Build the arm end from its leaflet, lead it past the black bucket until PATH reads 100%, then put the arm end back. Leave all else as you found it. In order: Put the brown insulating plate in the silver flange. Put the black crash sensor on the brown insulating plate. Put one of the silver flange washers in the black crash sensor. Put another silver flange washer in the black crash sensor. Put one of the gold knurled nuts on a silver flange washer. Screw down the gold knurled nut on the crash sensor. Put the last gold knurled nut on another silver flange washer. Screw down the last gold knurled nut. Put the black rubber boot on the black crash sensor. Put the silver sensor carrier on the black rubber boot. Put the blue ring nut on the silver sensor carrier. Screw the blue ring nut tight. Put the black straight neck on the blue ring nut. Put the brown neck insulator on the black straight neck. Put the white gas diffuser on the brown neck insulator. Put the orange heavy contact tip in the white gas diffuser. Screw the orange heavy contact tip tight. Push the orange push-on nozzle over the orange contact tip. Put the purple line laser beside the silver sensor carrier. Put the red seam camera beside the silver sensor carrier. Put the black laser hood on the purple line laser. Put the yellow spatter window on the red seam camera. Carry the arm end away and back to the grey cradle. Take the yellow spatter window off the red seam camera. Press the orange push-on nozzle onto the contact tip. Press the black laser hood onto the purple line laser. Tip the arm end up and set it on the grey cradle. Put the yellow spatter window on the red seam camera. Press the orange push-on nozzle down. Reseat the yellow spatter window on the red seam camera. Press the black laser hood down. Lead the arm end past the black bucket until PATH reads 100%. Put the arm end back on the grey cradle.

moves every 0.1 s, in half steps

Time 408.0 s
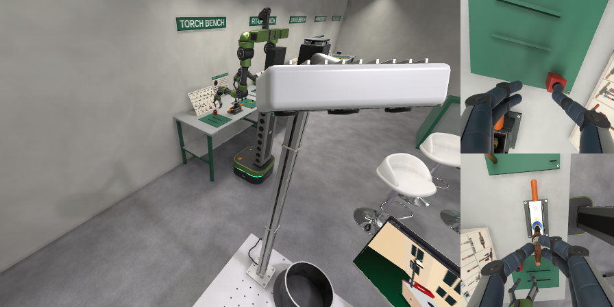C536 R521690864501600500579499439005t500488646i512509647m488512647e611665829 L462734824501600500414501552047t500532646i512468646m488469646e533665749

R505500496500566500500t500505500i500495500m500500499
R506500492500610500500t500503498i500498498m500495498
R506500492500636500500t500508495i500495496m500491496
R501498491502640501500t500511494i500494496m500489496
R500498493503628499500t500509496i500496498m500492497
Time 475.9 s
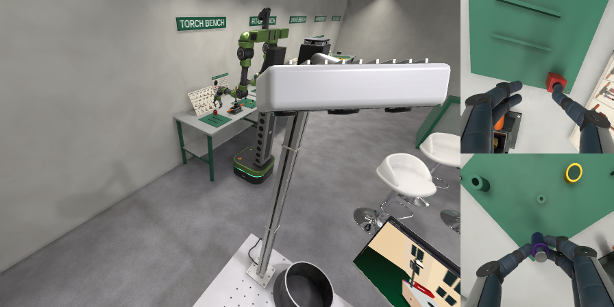C536 R540741937500600499535499407014t500485644i512518646m488515646e592662851 L463734823501600500414501552047t500532646i512468646m488469646e533665749

R471440366496466499500
R471440366496466499500
R471440366496466499500
R471440366496466499500
R471440366497466498500
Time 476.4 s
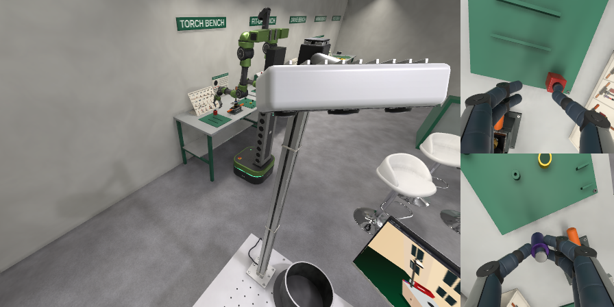C536 R535730912502600498555498417014t500485644i512518646m488515646e602665835 L462734824501600500414501552047t500532646i512468646m488469646e533665749

R471442366497466498500
R471442366497468498500
R474444370496468499500
R473446377497470501500t500527486i500471486
R479456398497476501500
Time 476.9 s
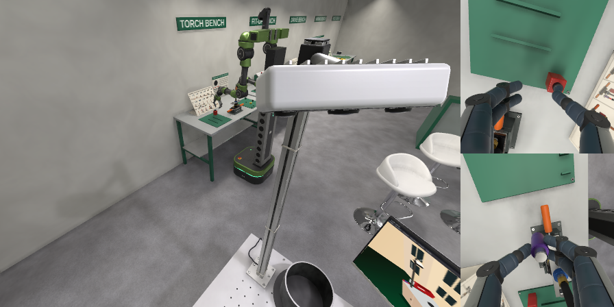C536 R529719887503600498572496430014t500485644i512518646m488515646e611665827 L462734824501600500414501552047t500532646i512468646m488469646e533665749

R484466418498484499500
R487476445498490499500
R492484463
R496490478
R499494487
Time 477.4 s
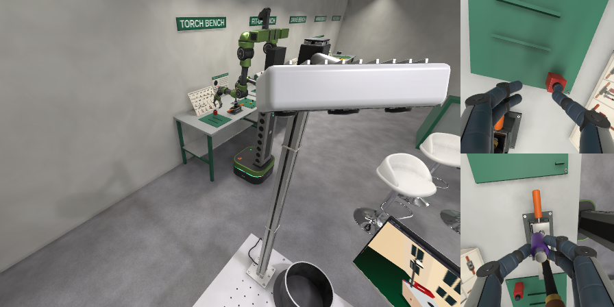C536 R527714876504600497577495436014t500485644i512518646m488515646e614665826 L462734824501600500414501552047t500532646i512468646m488469646e533665749

R500496493499498502500
hold
hold
R501498498500500500500
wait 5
R503500499i500470485
hold
hold
